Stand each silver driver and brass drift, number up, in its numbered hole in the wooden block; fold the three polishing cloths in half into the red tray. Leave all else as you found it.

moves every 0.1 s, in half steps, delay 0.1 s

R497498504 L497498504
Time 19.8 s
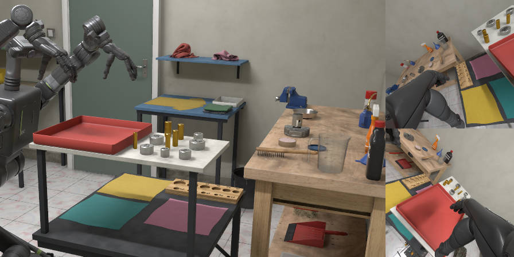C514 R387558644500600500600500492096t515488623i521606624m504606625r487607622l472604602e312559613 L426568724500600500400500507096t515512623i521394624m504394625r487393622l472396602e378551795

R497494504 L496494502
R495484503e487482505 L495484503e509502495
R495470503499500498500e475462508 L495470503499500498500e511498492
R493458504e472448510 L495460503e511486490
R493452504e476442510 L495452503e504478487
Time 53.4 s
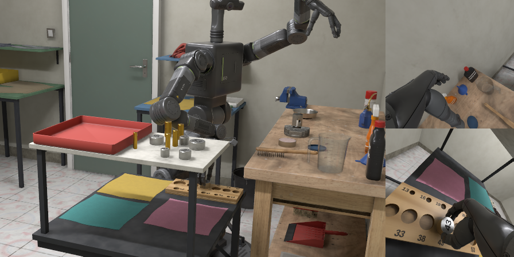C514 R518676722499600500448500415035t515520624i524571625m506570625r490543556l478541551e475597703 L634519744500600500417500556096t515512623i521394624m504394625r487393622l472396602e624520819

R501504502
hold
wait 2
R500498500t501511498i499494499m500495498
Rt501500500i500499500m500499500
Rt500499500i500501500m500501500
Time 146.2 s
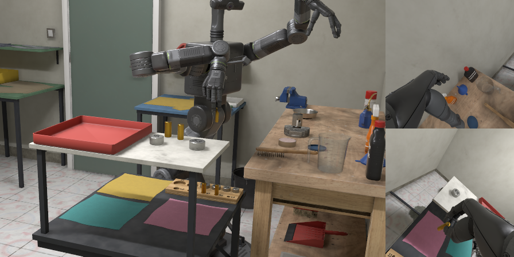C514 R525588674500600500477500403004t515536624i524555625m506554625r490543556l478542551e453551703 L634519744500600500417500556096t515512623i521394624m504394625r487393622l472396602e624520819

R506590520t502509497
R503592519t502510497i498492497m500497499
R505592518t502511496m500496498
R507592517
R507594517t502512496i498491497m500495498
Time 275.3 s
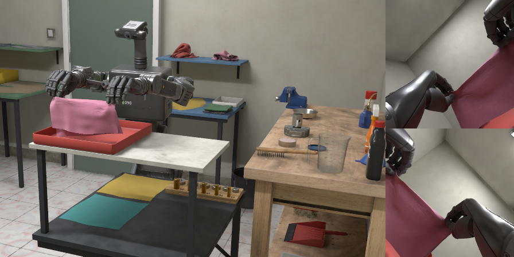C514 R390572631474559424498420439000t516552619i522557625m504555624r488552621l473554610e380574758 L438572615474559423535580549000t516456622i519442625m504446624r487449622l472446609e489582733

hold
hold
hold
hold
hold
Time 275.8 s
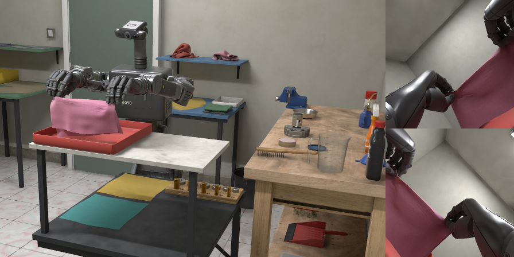C514 R390572632474559423498420439000t516552619i522557625m504555624r488552621l473554610e378574758 L438572615474559423535580549000t516456622i519442625m504446624r487449622l472446609e489582733

hold
hold
hold
hold
hold
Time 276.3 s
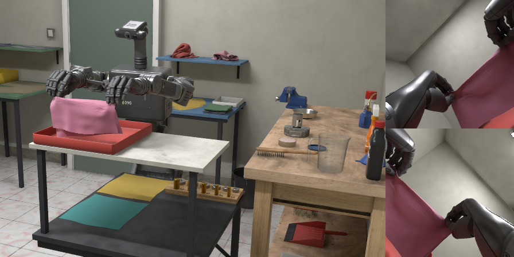C514 R390572632474559423498420439000t516552619i522557625m504555624r488552621l473554610e378574758 L438572615474559423535580549000t516456622i519442625m504446624r487449622l472446609e489582733

hold
hold
R497500508 L498500510
R497504511502500499500 L500504513502500499500
R498510514504500498500 L499510516504500498500e520502499
R500514518504500498500 L500514518505500497500
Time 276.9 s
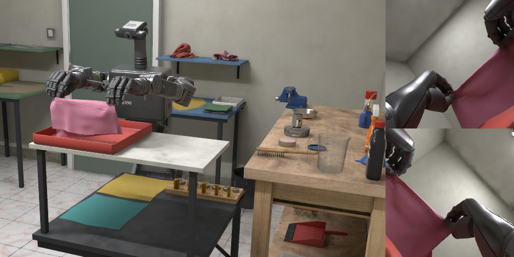C514 R390573633474560424497421439000t516552619i522557625m504555624r488552621l473554610e376574759 L438573616474559424535579550000t516456622i519442625m504446624r487449622l472446609e491583733

R499516521505500497500 L500516522505500497500
R499518523508500498500 L501520524506500499500
R500522522508500498500e479492507 L501522524508500498500
R500522522510500497500e482492505 L501520524510500497500
R502520521510500497500e485496506 L501518524509500495500
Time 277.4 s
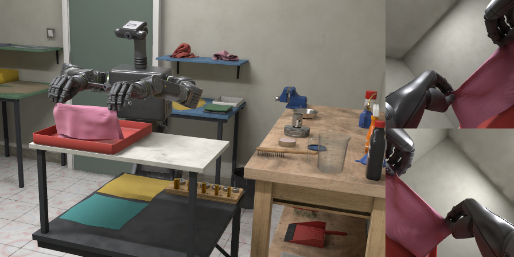C514 R391579637475564428496425434000t516552619i522557625m504555624r488552621l473554610e369572760 L438579621475564428537575555000t516456622i519442625m504446624r487449622l472446609e498585733

R502522521511500494500e488498502 L503522523512500496500
R504518521511500494500e490496503 L505520522512500496500
R505520522512500496500e488500504 L506520524512502496500
R506520524512500496500 L506518524512502496500
R505520522512500496500 L505520522512500496500
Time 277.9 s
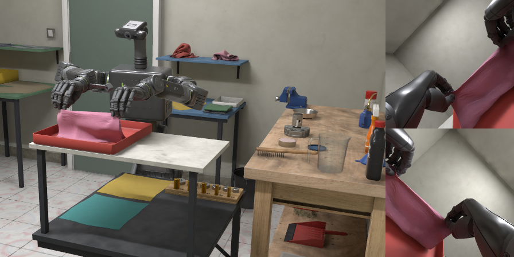C514 R392585642478572434494432427000t516552619i522557625m504555624r488552621l473554610e364571761 L440585626477572434539568562000t516456622i519442625m504446624r487449622l472446609e504587734

R504518521512500496500 L505518522511500494500
R504520521512500496500 L505520522511500494500
R505520522513500495500 L505518522512500496500
R506518524513500495500 L505518522513500495500
R506518524513500495500 L506518524513500495500
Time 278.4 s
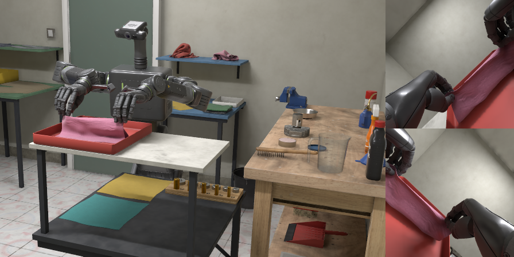C514 R394590647480579442491439421000t516552619i522557625m504555624r488552621l473554610e362571762 L441591631480578441541561568000t516456622i519442625m504446624r487449622l472446609e508588735

R506516524513500495500 L504516525513500495500
R504514525513500495500 L507514526513500495500
R505510527513500495500 L507510526513500495500
R506508524512500496500 L506508524512500496500
R505504522510500497500 L505504522510500497500
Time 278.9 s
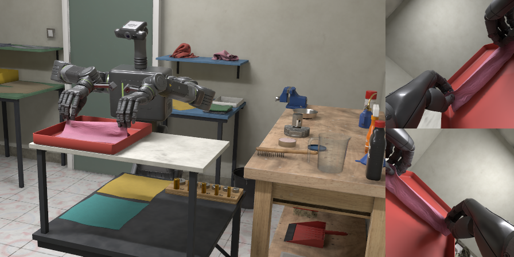C514 R396596654484587453489451414000t516552619i522557625m504555624r488552621l473554610e359570763 L444596637484586452544550575000t516456622i519442625m504446624r487449622l472446609e512588735

R505502518507500496500 L505500518507500496500
R502498512505500497500 L503498514505500497500
R500498509
hold
hold
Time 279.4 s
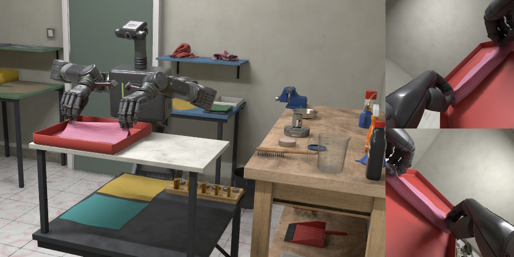C514 R397597657486589457488455411000t516552619i522557625m504555624r488552621l473554610e358569763 L445597641485589457545545577000t516456622i519442625m504446624r487449622l472446609e513587736

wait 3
R498498501
hold
R498498501
hold
hold
R498498505t502512494 L498498505t502481491m501505498
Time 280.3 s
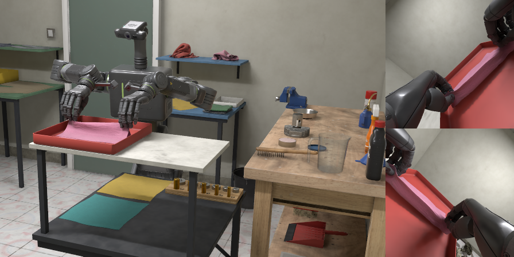C514 R397597656486589457488455411000t516552619i522557625m504555624r488552621l473554610e359569763 L445597640485589457545545577000t516456622i519442625m504446624r487449622l472446609e513587736

Rt501503498i499492497m501499499r499504501l499504500 Lt501490495i501510496m501500499r500495500l500496500
R498500505t500485504i499504500m500508501r500509500l500509500 L499500507502500499500t500507501i501497499m500491501r500489500l499491501
R499500507t499472505i500512500m500514501r500513500l498515500 Lt499520502i501489500m500486501r500485500l500483500
R499500507502500499500t500472505i500513500m500514501r501509499l500510500 L498500505t498522503i500487501m500485502r501490499
Rt500482502i500510500r500510500l501508500 L498498505i500490501m500491501r500490500l501491499
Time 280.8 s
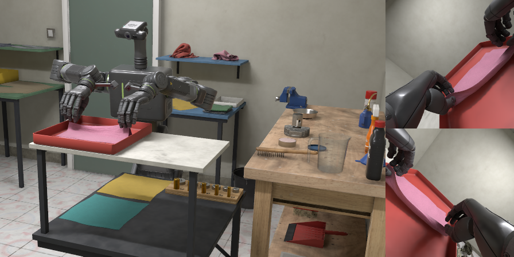C514 R397597657486589457488456411015t515535623i521564625m504565625r488563621l472566610e358569763 L445597641486589458545544578016t516467623i521436625m504435625r487436622l471434610e514587736

R500500504r500507500l501505500 L501500506t500506500l501496500
R501500506t500498500 L501500506t500501500
R499500507 L499500507l500499500e499496498
R498500505 L498498505502500499500i500501500e498494501
R498500505 L498498505e498496501
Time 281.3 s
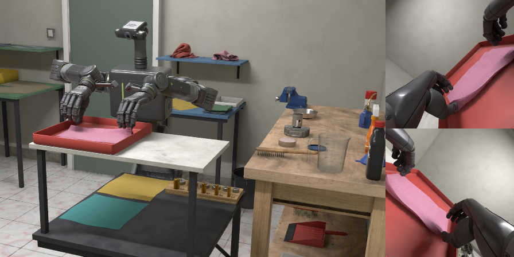C514 R398598658486590458488456411033t515523624i521571625m504570625r488571621l472572610e358569763 L445598642486589458545544578033t515477624i521429625m504429625r487429622l473427610e515587736

R501500506502500499500 L498500505
hold
R500498504 L500498504
hold
hold
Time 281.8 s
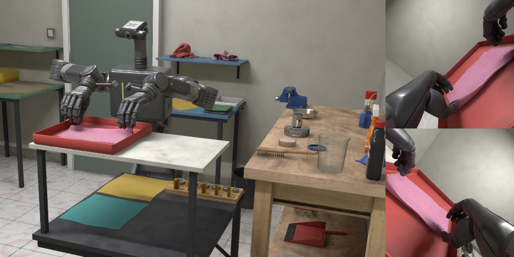C514 R398598658486590459488457411033t515523624i521571625m504570625r488571621l472572610e358569763 L445598642486590458545543578032t515477624i521430625m504429625r487429622l472427609e515587737

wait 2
R499498507504500498500 L499496507504500498500
R502498512507500496500 L502496512508500498500
R503496519510500497500 L504494521512500496500
R506494524513500495500t500499500i500501500m500501500r500501500l500502500 L506494524513500495500t500501500i500498500m500499500r500499500l500498500
R508486528515500494500 L506486529513500495500
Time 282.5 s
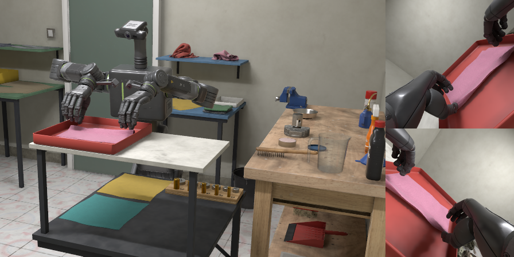C514 R399598661488592464487462408033t515523624i521571625m504570625r488571621l472572610e358568764 L446598645488592464546537581032t515477624i521430625m504429625r487429622l472427609e515586737

R508478528513500495500t500497500i500503500m500503500r500503500l500504500 L508478528513500495500t500503500i500497500m500498500r500498500l500497500
R507470526512500496500 L507470526513500495500m500498500r500497500
R505468527510500497500t500497500i500503500m500503500r500503500l500503499 L507468526512500496500i500498500m500498500l500498500
R506468529510500497500m500503500r500503500 L504468529507500496500t500503500i500497500m500497500r500497500l500497500
R505474531510500497500t500497500i500503500m500503500r500503500l500503500 L505472531507500496500i500498500l500498500
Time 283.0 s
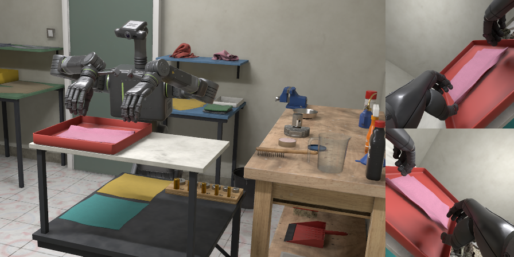C514 R401592668491596474486473405040t515520624i521574625m504574625r488575621l472577609e358564765 L448592652491596475547527584038t515480624i521427626m504426626r487426622l472424609e515581737

R506478533507500496500 L506476533507500496500t500503500i500497500m500497500r500497500l500497500
R505480536505500497500t500497500i500503500m500502500r500502500l500503500 L507478535508500498500
R504482538507500496500t500497500m500502500r500502500 L504482538508500498500t500503500i500497500m500497500r500497500l500497500
R504482538508500498500i500502500m500503500r500503500l500502500 L504480538507500496500m500498500
R506486537506500499500t500497500i500502500r500503500l500502500 L506484537505500497500t500503500i500497500m500497500r500497500l500497500e513484507
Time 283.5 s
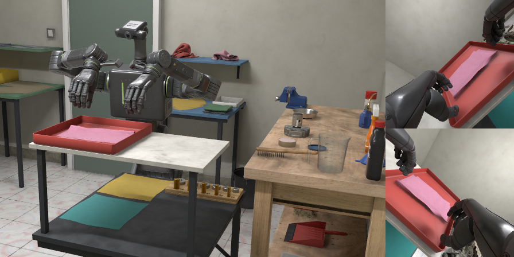C514 R403587677494598481485480403047t515516624i521578625m504578625r488578621l472581609e356560767 L450588661493598481547520586046t515483624i521422626m504422626r487422622l472420609e518578739

R506490537505500497500i500503500m500502500l500502500 L506490537506500499500i500498500
R507494539505500497500t500498500m500502500r500502500l500502500 L507496539506500499500t501503500i500497500m500497500r500497500l500497500
R508500541505500497500t500498500i500502500m500502500r500502500l500502500 L508500541505502497500
R510500540504500500500t500498500i500502500m500502500r500502500l500502500 L510500540504502498500t500503500i500498500m500498500r500498500l501498500
R510502540504500500500t500498500m500502500r500502500l500502500 L510500540504500498500i500498500r500498500
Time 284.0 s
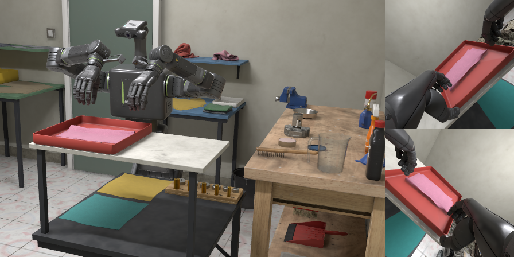C514 R405586685496599485485485402053t515513624i521581625m504581625r488581621l472584609e353558770 L452586669495599485548515587053t515487624i521419626m504419626r487418622l472416609e523576741

R507502539504500498500t500498500i500502500m500502500r500502500 L509502538504500498500t500503500i500498500m500498500r500498500l500498500
R508502541505500497500t500498500i500502500m500502500r500502500l501502500 L508500541505500497500i500498500
R508502541t500497500i500502500m500502500r500502500 L507500539506500499500t500503500i500498500m500497500r500498500l500498500
R508502541504500498500i500502500m500502500r500502500l500502500 L508500541i500498500r500498500l500498500
R509500538505500497500t500497500i500502500m500502500r500502500 L510502540504500498500t500502500i500498500m500498500r500497500
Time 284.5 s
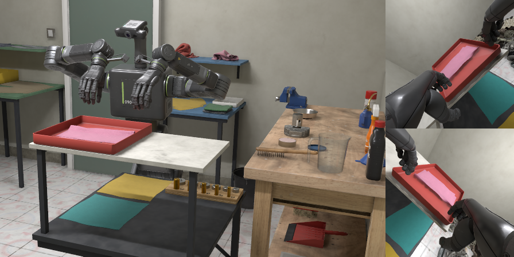C514 R408587697497599489485488402059t515510624i521584625m504584625r488584621l473587609e349556772 L455587680496599489548511587060t515491624i521416626m504416626r487416622l472413609e528577743

R509500538i500502500m500502500r500502500l500502500 L508502541505500497500t500502500i500498500m500498500l500498500
R507500535504500500500i500502500m500502500r500502500 L507500535t500502500i500498500
R505502531t500498500m500502500r500502500l500501500 L504500529504500498500t500502500i500498500m500498500r500499500e514494509
R503500523504500498500 L503500523
R502500517 L502498517
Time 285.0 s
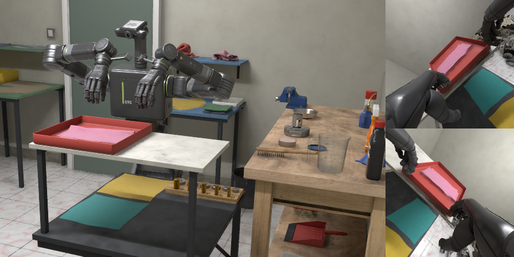C514 R410588705497600492485492402065t515507624i522586625m504587625r488587621l472589609e347555773 L457588689498600492548508587065t515493624i521413626m504413626r487413622l472410609e533577746

hold
hold
R499498503 L499498503
hold
Rt500503500i499496500m500497500r500497500l500498500 Lt500497500i500502500m500503500r500503500l500501500
R496498497498498501500t500506500i499494500m500495500r500495500l500496500 L496498497500502500500t500495500i500504500m500505500r500505500l500504500
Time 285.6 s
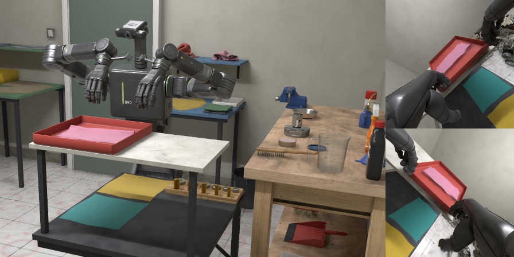C514 R411588707498600493485493401066t515506624i522587625m504587625r488588621l472589609e347555774 L458588691498600493548507587066t515494624i521413626m504413626r487413622l472411609e534576747

R494498488498496501500i500494500m500495500r500495500l500496500 L492498489498502501500t500495500i500504500m500505500
R491498478496496502500t500505500i500494500m500495500r500495500l500495500 L487498480496504502500t500495500i500504500m500505500r500505500l500504500
R491498471496494502500t500504500i500495500m500495500r500495500l500495500 L485498472496506500500t500496500i500504500m500505500r500505500l500504500
R489498463495492503500t500504500i500495500m500495500r500495500l500495500 L484498465494506501500t500496500i500505500m500505500r500505500l500505500
R488498456493492504500t500504500i500495500m500495500r500495500l500496500 L481498460494508501500t500496500i500505500m500506500r500505500l500504500
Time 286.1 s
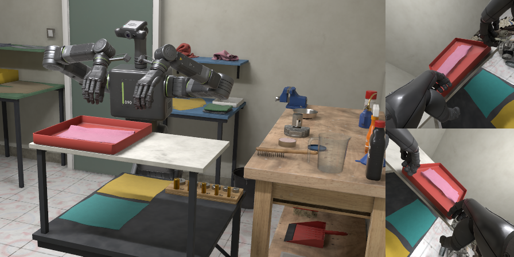C514 R409588702497600491488491401051t515513624i521578625m504580625r488581621l472582609e347556773 L456588686497600491550509586053t515487624i521418626m504420626r487420622l472417609e532577745

R488498455493492504500t500504500i500496500m500495500r500495500l500495500 L480498458494508501500t500496500i500505500m500506500r500505500l500504500
R488498455493490504500t500504500i500496500m500495500r500495500l500495500 L480496457492508502500t500496500i500505500m500506500r500505500l500504500
R487500453491490505500t500504500i500496500m500495500r500495500l500495500 L480498457491508500500t500496500i500505500m500506500r500505500l500504500
R488500455491492505500t500504500i500496500m500495500r500495500l500495500 L481500456491508500500t500496500i500506500m500506500r500506500l500504500
R489500454490494503500t500504500i500496500m500495500r500495500l500495500 L481500456490506503500t500496500i500506500m500506500r500506500l500505500
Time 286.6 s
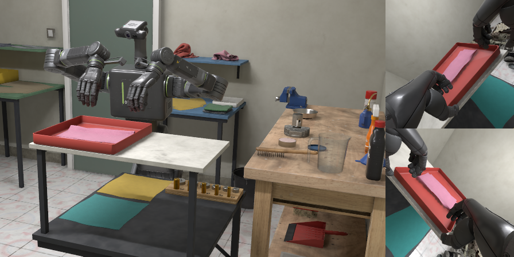C514 R406588688494599484497484401037t515519624i521571625m504572625r488572621l472574609e349559770 L451588673495599485557515581038t515481624i521427626m504430626r487428622l472424609e525578742

R490502455490496503500t500504500i500496500m500495500r500495500l500495500 L482502457490504503500t500496500i500506500m500506500r500506500l500505500
R490504455491496505500t500504500i500496500m500495500r500495500l500495500 L480502458490504503500t500496500i500506500m500506500r500506500l500505500e474500489
R490502455489496506500t500504500i500496500m500495500r500495500l500495500 L480502458492504502500t500495500i500506500m500506500r500506500l500505500
R491502453488496504500t500505500i500496500m500495500r500495500l500494500 L482502457491504500500t500495500i500506500m500506500r500506500l500505500
R492502455488496504500t500505500i500496500m500495500r500495500l501494500 L482502457489504501500t500495500i500506500m500506500r500506500l500506500
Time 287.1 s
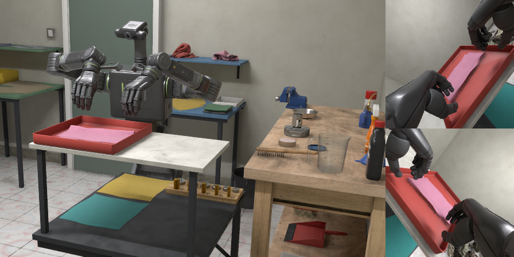C514 R404589674491597476502476403024t515525624i521565625m504564625r488564621l472566609e353563767 L446590660492597478560522577022t515475624i521436626m504439626r487438622l472432609e518579738

R490504455490496503500t500505500i500496500m500495500r500495500l501494500 L480504458490504503500t500495500i500506500m500506500r500506500l500506500
R492502455490496503500t500505500i500496500m500495500r500495500l500494500 L482504457490504503500t500495500i500506500m500506500r500506500l501506500
R492504455489496506500t500505500i500496500m500495500r500495500l500495500 L482504457490504503500t500495500i500506500m500506500r500506500l501506500
R490506455489496506500t500505500i500496500m500495500r500495500l500494500 L482504457491502500500t500495500i500507500r500505500l500506500
R489510458t500505500i500496500m500495500r500495500l500495500 L481510460494502501500t500495500m500502499l500506500
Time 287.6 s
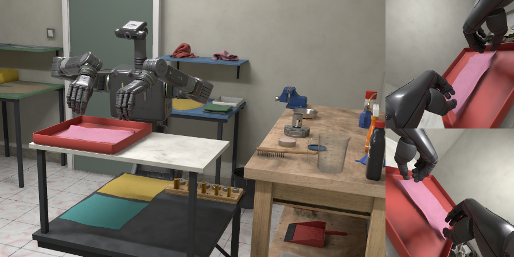C514 R402591662489594469507469405011t515532624i521559625m504557625r488557622l472558609e359566764 L442591649490595471562529573008t515468625i521444626m504447626r487446622l473440609e509581736

R488516459494498501500t500505500i500495500m500495500r500495500 L483516464494502501500t500494500l500505500
R487524466t500505500i500495500 L486526469t499494500
R488530472t500505500i500495500 L488530472t499494500
R491532482t500505500 L491530482t500498499i500501499
R495530491t500503499i500498499m500499499 L495528491t501494498i500504499m500502500
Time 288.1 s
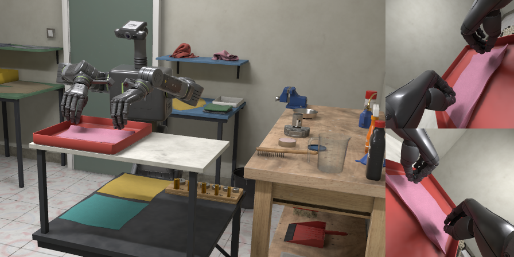C514 R400597651488593465509466407000t515540625i521552626m504551625r488551622l472553609e365572761 L438598638489594468563531571000t515460625i521449626m504449625r487449622l472447609e499583734

R497524499t501509497i500495498m500498499 L500524500t501490496i500506497m500503499
R499516503t501515494i499492497m500496498 L499516503t501495498i500502499m500501499
R498506505t501506498i500496499m500499500 L500508504
R498502505t500502499i500497499 Lt501497499
hold
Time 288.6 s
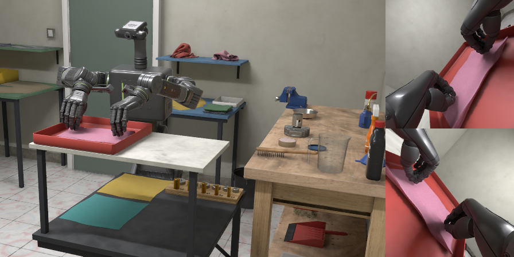C514 R399602650488593464509465407000t515543624i521552626m504549625r488551622l472553609e365575760 L438603637489594468563532571000t515459624i521449626m504450624r487449622l472447609e498586733

hold
Lm500501500
Rt501504499
L498496505
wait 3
R499500503 L497500504
R499502503 L497502504
R499506503 L497504504
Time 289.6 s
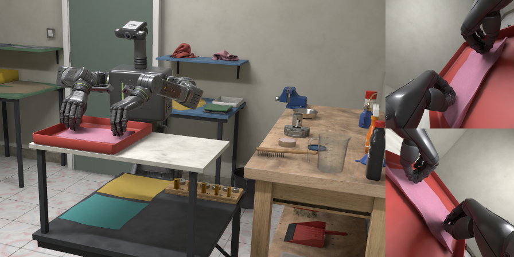C514 R399603650488593464508465407000t515542624i522552625m504549625r488551622l472553609e365575760 L438603637489594468563532571000t515459624i521449626m504451624r487449622l472447609e499586733

L500502504
R497502504 L500500504t501494499i499507498m500502500r500504500l500504500
Rt501509497i499494498m500496499r500496500l500496500 Lt501488496i499511496m501503499
Rt502515494i499491496m501495498 Lt502484494i499513495m501504498
Rt502516494i499490496m501495498
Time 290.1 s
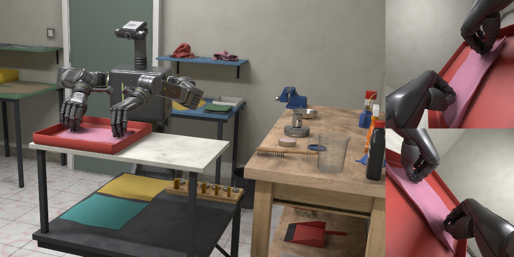C514 R399604650488593464509465407000t515542624i521552626m504549625r488550622l472552610e365575760 L438604638489594468563532571000t515458624i521450626m504451625r487452622l472450610e499586733

Lm500504498
Lt502485494
Li496510496
Ri498490496
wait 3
Li499511495
hold
hold
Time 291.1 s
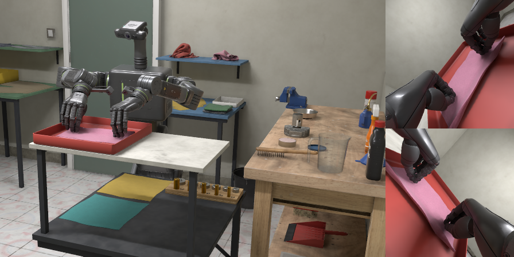C514 R399604650488593464509465407000t515544623i522552626m504548625r488547622l472549609e365575760 L438604638489594468563532571000t514457624i521451625m504452625r487453622l472451609e499587733

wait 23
L499498503
R499500503 L499500503
hold
R500500500 L502498504
R501500497 L503498505
R501500497 L503498505
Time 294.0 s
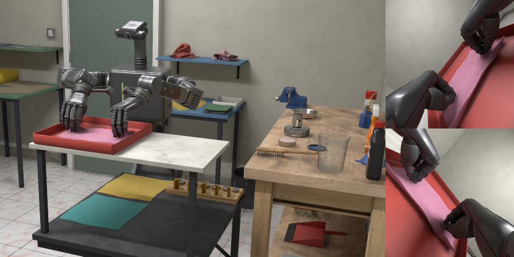C514 R399604650488593464508465407000t515544623i522552626m504548625r488547622l472549609e366576760 L438604638489594468563532571000t514457623i522451625m504452625r487453622l472451609e499587733

R501498497 L502498504
R501498497 L502498504
R500500496 L502498504
L502498504
R498498501 L502498504
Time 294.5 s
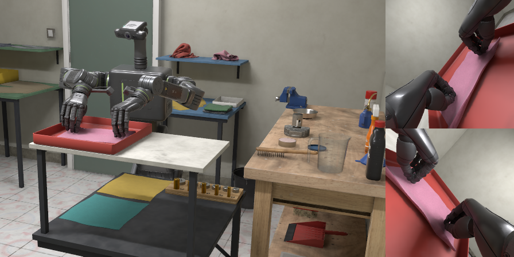C514 R400604648488593464509465407000t515545623i522552626m504548625r488547622l472549609e368576759 L439604638489594468563532571000t514457623i522451625m504452625r487453622l472451609e500587733

hold
hold
Rm500495498
hold
hold
Rt502514494
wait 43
L496498502
R497498504 L495498498
R496498505 L494498497
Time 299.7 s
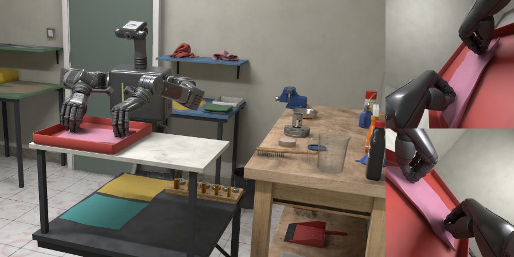C514 R400604648488593464508465407000t515545623i522552626m504548625r488547622l472549609e369576759 L439604638489594468563532571000t514457623i522451625m504452625r487453622l472451609e500587733

L491498496
R493498504 L492498497
L492498497
R496498505 L494498497
R496498505 L494498497
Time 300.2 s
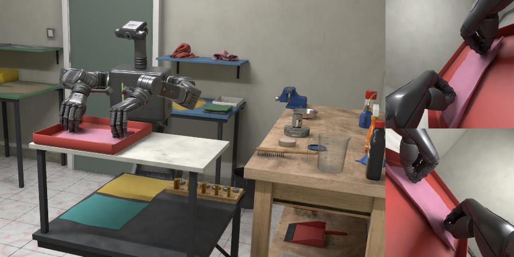C514 R399604648488593464509465407000t515545623i522552626m504548625r488547622l472549609e368576759 L438604636489594468563532571000t514457623i522451625m504452625r487453622l472451609e497586733

L494498497
R496498505 L494498497
L494498497
R496498505 L495498498
hold
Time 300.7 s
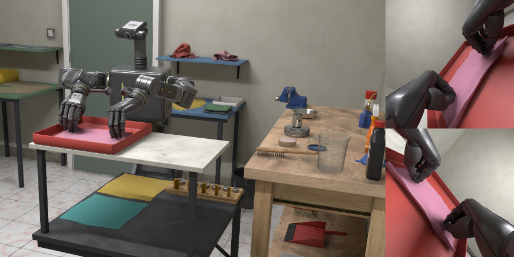C514 R398604648488593464508465407000t515545623i522552626m504548625r488547622l472549609e367576759 L436604634489594468563532571000t514457623i522451625m504452625r487453622l472451609e493585733

hold
hold
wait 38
R498492505 L499490503
R498482505t503521490i498485494m501493496 L498482505t504478490i498515493m501506497
R500470509t503524488i498484493 L501472511t504476488i497517492
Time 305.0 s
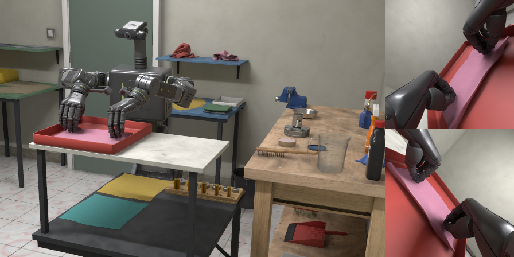C514 R398604648488593465509465407000t515545623i522552626m504548625r488547622l472549609e367576759 L436603634489594468563532571000t514457623i522451625m504452625r487453622l472451609e491585733

R501464515 L504466516
R504458525t502516492i498489495m500497497r500502500l500502500 L507458526t504483493i499512495m500504498r500498500l500498500e521480501
R503454532t501504498i498496498m500502499r500505500l499505500 L510456536t502496498i499502498m500499499r500495500l499495500e535480502
R505454545502502499500t500490501i500507501m499509501r500511501l500509500 L513456547503498501500t501508501i501490502m499491501r501494499l500490500e548484506
R509458556504504495500t499493501i500503500m499506501r500506500l500506500 L516458557504496500500t501506501i502494501m499494501r500494500l500495500
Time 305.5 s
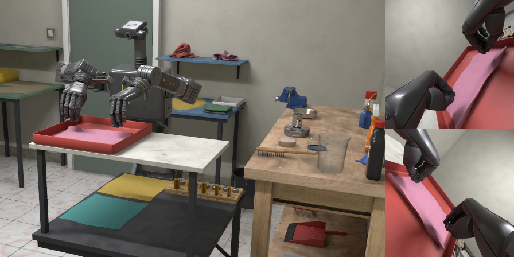C514 R399594653488593464508465407000t515545623i522553626m505550625r488550621l472552609e364571761 L438594639489594468563532571000t514456623i521449626m504450625r487450622l472448609e497581734

R510472567510508493500t499489501i501510501m499509501r500508500l500507500 L519470567509494500500t500511501i501489501m499491501r500492500l501492500
R509480570511510490500t500495501i499503500m500504500r500502500l501504500 L521478570513490502500t500505501i499498499m500497500r500495500l500497500
R511488573512512489500t500492501i499507500m500508500r500507500l500507500 L522486572515488503500t500508500i499494499m500493499r500491500l500493500
R510490576513514486500t500498500i499501499m500503500r500503500l501504500 L522488572517486502500t500502500i499499499m500498500r500496500l500497500
R512490575515514485500t500494500i499506499m500507500r500507500l500508500 L520490573517486502500t501506500i500494500m500493500r500492500l500493500
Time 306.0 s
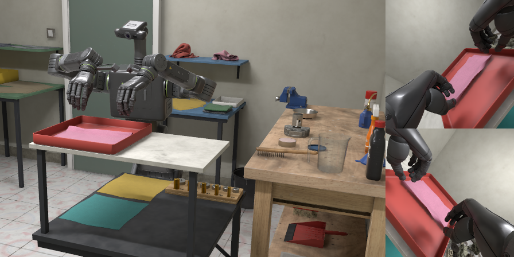C514 R402588671493596473498473404013t514533624i521561626m504561626r488560622l472562609e355563766 L443588657490596476556526579013t514467624i521439626m504439625r487439621l472438609e513579737

R510492576516514487500t501499500i500501500m500501500r500502500l500502500 L520492573517486502500t501502500i500498500m500498500r500497500l500497500e540488515
R512496575512512489500t501494500i500506500m500506500r500506500l500506500 L522494572514488502500t500507501i500493500m500493500r500493500l500492500e541490517
R514498574511512490500t500498500i500502500m500502500r500502500l500502500 L522496572514488502500t500502500i500498500m500498500r500498500l500498500e539492518
R514502574509512491500t500492500i500507500m500507500r500507500l500507500 L520502573513488502500t500507500i500493500m500493500r500494500l500493500
R517506575509512491500t500498500i500501500m500501500r500502500l500502500 L520504573513490502500t500501500i500499500m500499500r500499500l500499500
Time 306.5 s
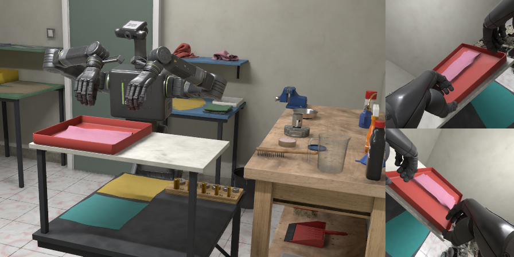C514 R406587691501599484484484403024t515528624i521566626m504566626r488567622l472569609e348559771 L449587676490599488545516588025t515473624i521433626m504433625r487432622l472430610e524577741

R515512576510510493500t500493500i500506500m500506500r500506500l500506500 L523510574512490501500t500507500i500494500m500494500r500494500l500494500
R517512575508510494500t500498500i500501500m500502500r500502500l500502500 L522508572510490502500t500502500i500499500m500498500r500498500l500498500
R516518569506510495500t500493500i500507500m500507500r500507500l500507500 L520516569510490502500t500507500i500493500m500493500r500493500l500493500
R514526561506508495500t500489500i500511500m500510500r500511500l501509500 L517526563509492500500t500511500i500489500m500489500r500489500l501492500
R512542548506504495500t500486500i500515500m500514500r500513500l500514500 L513540550506496499500t500514500i500486500m500486500r500487500l501489500
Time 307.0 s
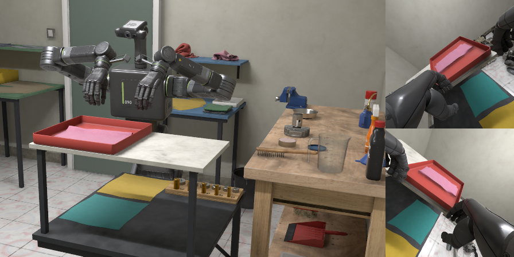C514 R410591708505599489474490404035t515522624i521572626m504572626r487573622l472575610e344557774 L454590693489599495537509592036t515479624i521428626m504427625r487427622l472425610e534578747

R509556538505502497500t500489500r500510500 L509554538506498499500r500490500
R507566530 L508564532e524522515
R508568528504500498500 L507568530504500498500l500497499e527522517
R508570528504500498500 L506568529504500498500e521524514
R508568528504500498500 L506568529e522526516
